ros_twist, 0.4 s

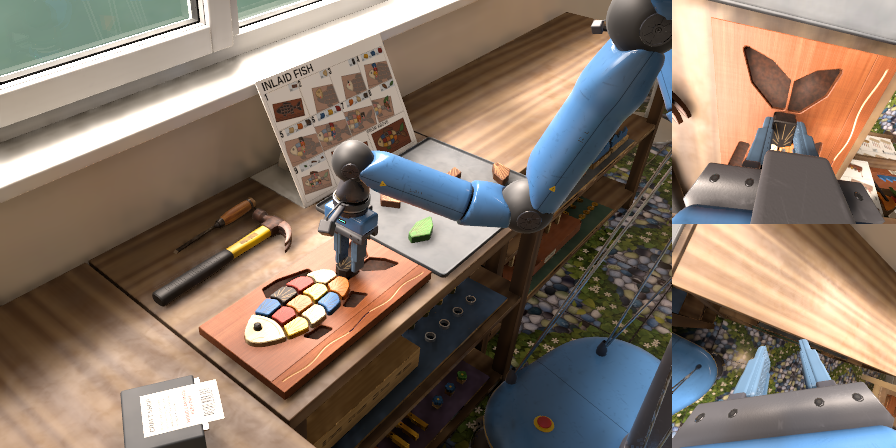R 442 -292 200, 47 -10 -87, 64 -65 42, 42. L 365 532 48, -1 0 -100, -97 -23 0, 30. Base. Camera -441 1143 876, 66 -47 -59, -58 -82 1

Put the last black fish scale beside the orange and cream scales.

right_twist: {linear: {x: 0.000, y: 0.000, z: 0.000}, angular: {x: 0.00, y: 0.00, z: 0.00}}
right_gripper: {position: 0.042}
left_twist: {linear: {x: 0.001, y: 0.000, z: -0.030}, angular: {x: 0.01, y: -0.02, z: 0.00}}
left_gripper: {position: 0.025}
cmd_vel: {linear: {x: 0.000, y: 0.000}, angular: {z: 0.000}}
